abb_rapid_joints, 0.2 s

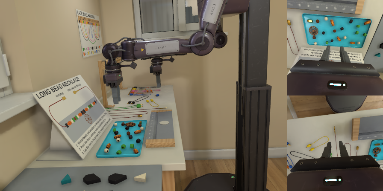R joints -17 3 -11 107 1 -90 11, 358 -171 148, -1 0 -100, 2 100 0, 25. L joints 14 0 -3 78 8 -93 -6, 527 217 173, 0 0 -100, 2 100 0, 31. Torso joints 931. Base. Camera 305 1141 417, 11 -96 -24, -99 -9 -8
T_ROB_R: MoveAbsJ [-16.7,3.3,-10.5,106.9,0.6,-90.0,11.4], vmax, fine, tool0;
T_ROB_R: g_MoveTo 24.8;
T_ROB_L: MoveAbsJ [14.4,-0.3,-2.7,78.5,8.2,-92.6,-6.5], vmax, fine, tool0;
T_ROB_L: g_MoveTo 30.5;
Set_torso [930.7];
Set_base [0.0,0.0,0.0];

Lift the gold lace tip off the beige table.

T_ROB_R: MoveAbsJ [-16.6,3.1,-10.2,107.4,-0.6,-90.7,12.2], vmax, fine, tool0;
T_ROB_L: MoveAbsJ [14.4,-0.2,-2.7,79.0,8.2,-93.2,-6.4], vmax, fine, tool0;
Set_torso [915.2];
Set_base [-0.1,0.2,0.0];
